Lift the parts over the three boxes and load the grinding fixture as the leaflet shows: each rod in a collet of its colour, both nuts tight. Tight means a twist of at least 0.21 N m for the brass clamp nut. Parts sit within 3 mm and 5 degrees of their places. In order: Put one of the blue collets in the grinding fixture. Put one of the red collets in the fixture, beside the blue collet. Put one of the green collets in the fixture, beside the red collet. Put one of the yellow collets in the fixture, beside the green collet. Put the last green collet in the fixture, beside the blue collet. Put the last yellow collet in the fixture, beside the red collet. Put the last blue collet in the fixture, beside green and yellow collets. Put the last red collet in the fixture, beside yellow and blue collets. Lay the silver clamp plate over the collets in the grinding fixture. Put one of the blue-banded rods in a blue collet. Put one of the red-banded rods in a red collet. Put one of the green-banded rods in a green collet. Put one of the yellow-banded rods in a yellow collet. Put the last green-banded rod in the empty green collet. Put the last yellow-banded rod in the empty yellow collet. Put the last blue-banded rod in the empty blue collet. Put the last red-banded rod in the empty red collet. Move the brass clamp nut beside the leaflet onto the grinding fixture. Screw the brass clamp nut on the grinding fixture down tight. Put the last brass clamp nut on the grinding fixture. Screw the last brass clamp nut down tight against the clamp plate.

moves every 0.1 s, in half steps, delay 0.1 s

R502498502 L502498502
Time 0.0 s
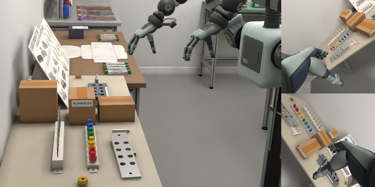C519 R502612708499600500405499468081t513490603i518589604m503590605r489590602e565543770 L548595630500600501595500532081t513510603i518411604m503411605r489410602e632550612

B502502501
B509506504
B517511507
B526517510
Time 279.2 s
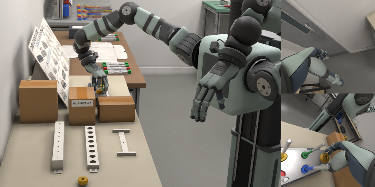C519 R458660724500600500576500435042t512512605i520566606m505567605r492534555e489576719 L538594505500600501572500569081t513510603i518411604m503411605r489410602e618558534

R502498499500402500500
R501498498500392500500
R504498499500390500500
R504498501500390500500
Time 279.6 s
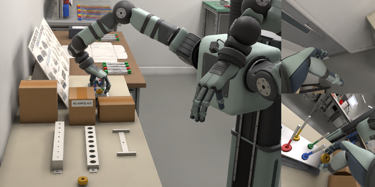C519 R458660724500600500600500492042t512512605i520566606m505567605r492534556e484572701 L537594505500600501572500569081t513510603i518411604m503411605r489410602e618558534

R502498501498390501500e511460409
R502498501498390501500
R502500501501390502500
R500500500501392502500
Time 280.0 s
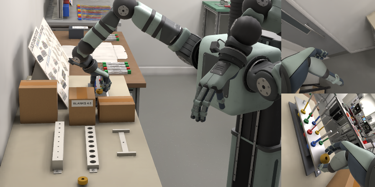C519 R458660725500600500574500568042t512512605i520566606m505567605r492534556e486563682 L538594505500600500572500569081t513510603i518411604m503411605r489410602e618558534

R499500502500392500500
R499500502500390500500
R501500502498390501500
R501500502498392501500
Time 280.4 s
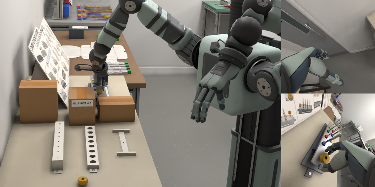C519 R458660725500600500501500600042t512512605i520566606m505567605r492534556e491556673 L538594505500600501572500569081t513510603i518411604m503411605r489410602e618558534

R499500502499394502500
R498500501499396502500e516480562
R498500501498400501500e503496553
R499500502500402500500e489514549
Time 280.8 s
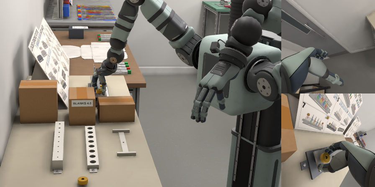C519 R458660724500600500431500572042t512512605i520566606m505567605r492534556e495551682 L538594505500600501572500569081t513510603i518411604m503411605r489410602e618558534

R499498502501402502500e486522567
R499496502499400502500
R501496502498396501500
R502500501498390501500
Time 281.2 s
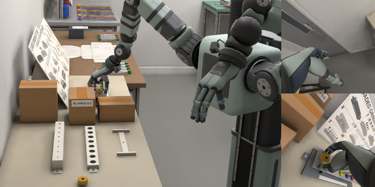C519 R457660724500600501400500509042t512512605i520566606m505567605r492534556e494554696 L538594505500600501572500569081t513510603i518411604m503411605r489410602e618558534

R502500501498388501500
R502498501498388501500
R502498499500388500500
R504498499500390500500e492550544
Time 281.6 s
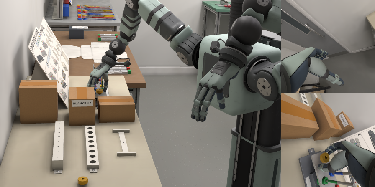C519 R458660724500600500419500442042t512512605i520566606m505567605r492534556e495561713 L538594505500600501572500569081t513510603i518411604m503411605r489410602e618558534

R504500501499390498500e499548546
R505498503499390498500e503546545
R505496503500392500500
R504496501500392500500e486544510
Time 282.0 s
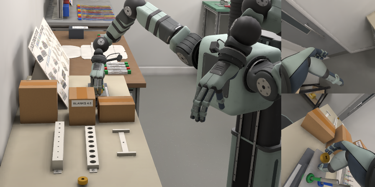C519 R458660724500600500498500400042t512512605i520566606m505567605r492534556e494571722 L538594505500600501572500569081t513510603i518411604m503411605r489410602e618558534

R504498499500392500500
R502496499499392498500e471528473
R505498503501396498500
R506498498499432498500
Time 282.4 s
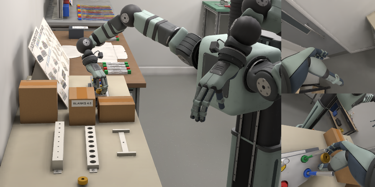C519 R458660725499600500571501429042t512512605i520566606m505567605r492534556e490579721 L538594505500600501572500569081t513510603i518411604m503411605r489410602e618558534

R504498499500474500500
R504498501
hold
hold
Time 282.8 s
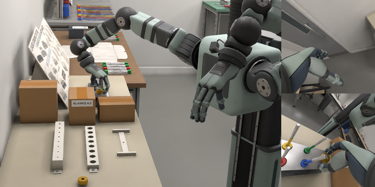C519 R458660724500600500589500454042t512512605i520566606m505567605r492534556e486581716 L538594505500600501572500569081t513510603i518411604m503411605r489410602e618558534

R502498499500500500500
hold
R501498498t500503500i500497500m500497500
Rt500505500i500495500m500495500
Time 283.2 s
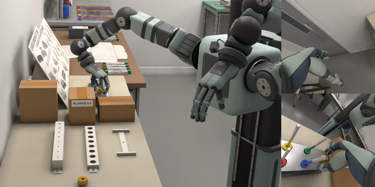C519 R458660724500600500589500454042t512512605i520566606m505567605r492534556e486581716 L538594505500600501572500569081t513510603i518411604m503411605r489410602e618558534

Rt500505500i500494500
R504498499t500505500i500494500m500495500
Rt500505500i500494500m500495500
Rt500505500i500494500m500495500
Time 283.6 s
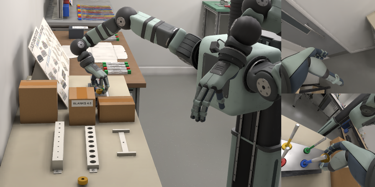C519 R458660724500600500589500454032t512517605i520560606m505562605r492534556e486581716 L538594505500600501572500569081t513510603i518411604m503411605r489410602e618558534

R502498499t500505500i500494500m500495500
Rt500501499i500499499m500495500
Rt500504499i500497499m500499500
Rt500508498i499495499m500498499r500500499
Rt501511498i499494499m500497498r500500497
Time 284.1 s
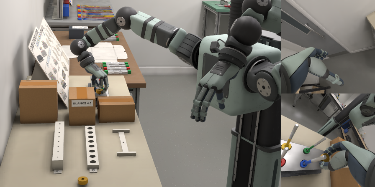C519 R458660724500600500589500454025t513519605i520556606m505557606r492534555e486580716 L538594505500600501572500569081t513510603i518411604m503411605r489410602e618558534

hold
R502498499500506500500
R502498499500540500500i499494498m500496499r500500498
R502498499501582502500i499493498r500500498
R502500499501604502500r500500498
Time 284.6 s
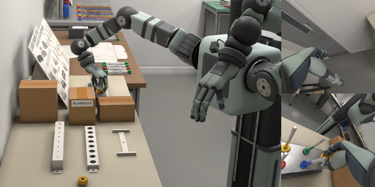C519 R458660724500600501583500444024t513521605i520556606m505558605r492534552e488580718 L538594505500600501572500569081t513510603i518411604m503411605r489410602e618558534

R501500498500610500500t501510497m500495498r500500498
R501500498500610500500t501511497i499492498m500494498r500500498e541450519
R499500498501610502500t501512497r500500498
R500500500501610502500r500501498
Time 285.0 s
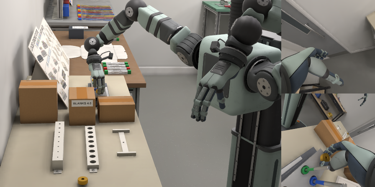C519 R458660724500600500528500404023t512521604i520556606m505557605r492534550e496572725 L538594506500600500572500569081t513510603i518411604m503411605r489410602e618558534

R500500500500608500500e510452470
R498500501500608500500e497456453
R498500501502610501500e491458440
R499500502502610501500t502513497r500501499e494460437
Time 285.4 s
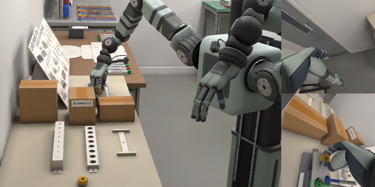C519 R458660724501600500450500414023t512520604i520555605m505557605r492535548e500561720 L538594505500600501572500569081t513510603i518411604m503411605r489410602e618558534

R499502502502608501500
R499502502500608500500
R501502504500606500500
R501502504502600499500
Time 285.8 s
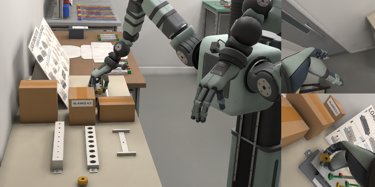C519 R458660724500600500401500488023t512520604i520555605m505557605r492536547e499553706 L538594505500600501572500569081t513510603i518411604m503411605r489410602e618558534

R501504504502598499500e489486412
R503504503500598500500e501488446
R503502503500600500500e495500454
R503500503502602499500
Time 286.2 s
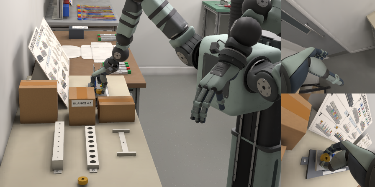C519 R458660724500600500418500557023t512521604i520555605m505557605r492536547e498549690 L538595505500600501572500569081t513510603i518411604m503411605r489410602e618558534

R503500503502606499500
R503500503502612499500
R503500503500612500500
R505500503500610500500
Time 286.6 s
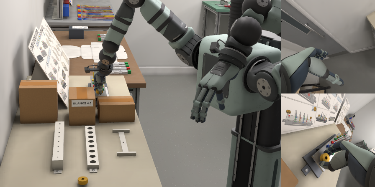C519 R458660724500600500481500598023t513520604i520555605m505557605r492536547e493553678 L538595505500600501572500569081t513510603i518411604m503411605r489410602e618558534

R504500501500612500500
R504500501500610500500
R504498501500610500500
R504498499500610500500
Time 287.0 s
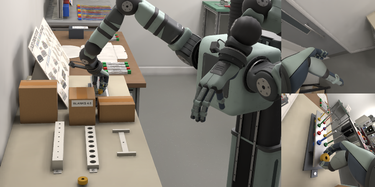C519 R458660724499600500559500581023t513520604i520555605m505557605r492536547e487561682 L538594505500600501572500569081t513510603i518411604m503411605r489410602e618558534

R504498499500608500500
R504498499500610500500
R504498499500608500500t503512497
R502496499498610501500
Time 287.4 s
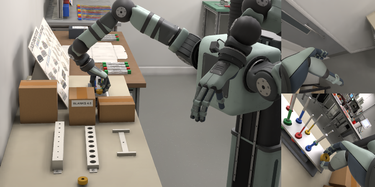C519 R458660724499600501597501523023t512521604i520555605m505557605r492536547e483570696 L538594505500600501572500569081t513510603i518411604m503411605r489410602e618558534

R501496498498610501500
R501498498500592500500
R502498499500550500500
hold
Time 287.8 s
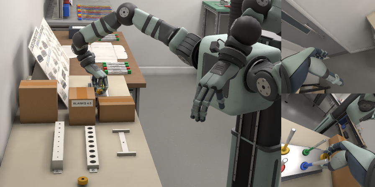C519 R458660724500600500580500440023t513521604i520556606m505557605r492536547e488577716 L538594506500600501572500569081t513510603i518411604m503411605r489410602e618558534

hold
hold
Rt501507499i499495499m500497499
Rt500501500i500499500m500499500
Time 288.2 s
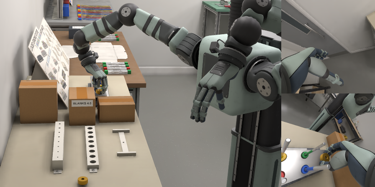C519 R458660724500600501576500435023t514521604i520556606m505557605r492536547e489577718 L538594505500600501572500569081t513510603i518411604m503411605r489410602e618558534

R502496499500500500500t499500500i500501500m500501500
Rt500499500
R502498499i500501500m500501500
Rt500499500m500501500
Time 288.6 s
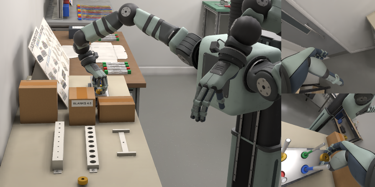C519 R458660724500600500576500435026t513519605i521558606m505559605r492536547e489577718 L538594505500600501572500569081t513510603i518411604m503411605r489410602e618558534

Rt500496500i500504500m500504500
Rt499493500i499510499m500507500r500499503
Ri499509499m500507500r500499504
Ri500505500r500500505
Ri500501500r500499505
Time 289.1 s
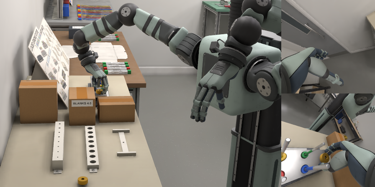C519 R458660724500600500576500435039t513513605i520566605m505565605r492535549e489577718 L538594505500600501572500569081t513510603i518411604m503411605r489410602e618558534

Rr500499504
Rr500499503
hold
R502498499500484500500
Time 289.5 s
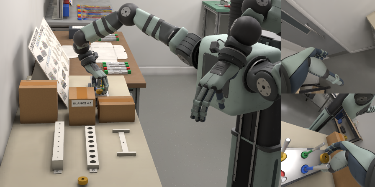C519 R458660724500600500576500435042t513512605i520567605m505567605r492534555e489577718 L538594505500600501572500569081t513510603i518411604m503411605r489410602e618558534

R502498499501442502500
R504500499501406502500
R504498499500392500500
R504498499499390498500
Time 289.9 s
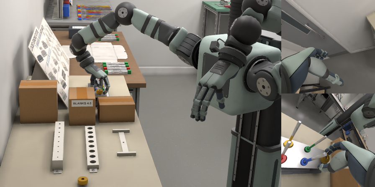C519 R458660724499600500591501459042t513512605i520567605m505567605r492534555e485574708 L538594506500600500572500569081t513510603i518411604m503411605r489410602e618558534

R502498501500390500500
R503498503500392500500
R502498501500390500500
R502500501500392500500
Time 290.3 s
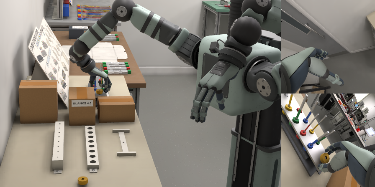C519 R458660724500600500588500547042t513512605i520567605m505567605r492534555e484567690 L538594505500600501572500569081t513510603i518411604m503411605r489410602e618558534

R500500500498392501500
R501500502498390501500
R501500502499390502500
R501500502501390502500
